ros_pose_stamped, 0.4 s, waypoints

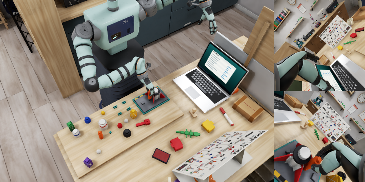R 431 -29 115, 5 1 -100, 100 -2 5, 17, tips 14 22 104, 18 53 106, 4 50 105. L 438 341 440, 0 0 -100, -100 0 0, 81, tips 13 10 103, 18 -89 104, 3 -90 105. Base. Camera 1097 -550 1254, -51 32 -80, 56 83 -2
right_pose: {position: {x: 0.4314, y: -0.0287, z: 0.1155}, orientation: {x: 0.715, y: 0.699, z: 0.021, w: 0.013}}
right_gripper: {position: 0.0171}
right_thumb: {thumb_x: 0.0135, thumb_y: 0.0216, thumb_z: 0.1042}
right_index: {index_x: 0.0184, index_y: 0.0527, index_z: 0.1056}
right_middle: {middle_x: 0.0036, middle_y: 0.0500, middle_z: 0.1048}
left_pose: {position: {x: 0.4376, y: 0.3408, z: 0.4396}, orientation: {x: 0.708, y: -0.707, z: -0.001, w: 0.001}}
left_gripper: {position: 0.0806}
left_thumb: {thumb_x: 0.0127, thumb_y: 0.0103, thumb_z: 0.1033}
left_index: {index_x: 0.0178, index_y: -0.0890, index_z: 0.1043}
left_middle: {middle_x: 0.0034, middle_y: -0.0895, middle_z: 0.1053}
base: {forward: 0.0000, left: 0.0000, turn_left: 0.000}

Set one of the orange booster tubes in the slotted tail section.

right_pose: {position: {x: 0.4318, y: -0.0300, z: 0.1082}, orientation: {x: 0.715, y: 0.699, z: 0.024, w: 0.011}}
right_gripper: {position: 0.0017}
right_thumb: {thumb_x: 0.0147, thumb_y: 0.0302, thumb_z: 0.1022}
right_index: {index_x: 0.0176, index_y: 0.0442, index_z: 0.1027}
right_middle: {middle_x: 0.0037, middle_y: 0.0482, middle_z: 0.1042}
left_pose: {position: {x: 0.4375, y: 0.3399, z: 0.4398}, orientation: {x: 0.707, y: -0.707, z: -0.002, w: 0.000}}
base: {forward: 0.0000, left: -0.0001, turn_left: 0.000}
